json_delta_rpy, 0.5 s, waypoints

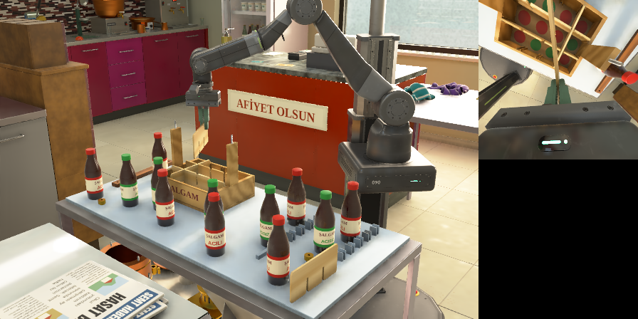R -25 -621 223, 0 0 -100, -22 -97 0, 4. Base. Camera 1703 -574 724, -94 4 -34, 5 100 -2

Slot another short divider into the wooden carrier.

{"arm": {"position": {"x": 55.4, "y": 28.8, "z": -5.4}, "rotation": {"roll": 0.3, "pitch": -0.1, "yaw": -24.7}, "grip": 0.00}, "base": {"forward": -0.1, "left": 0.0, "turn_left": 0.0}}
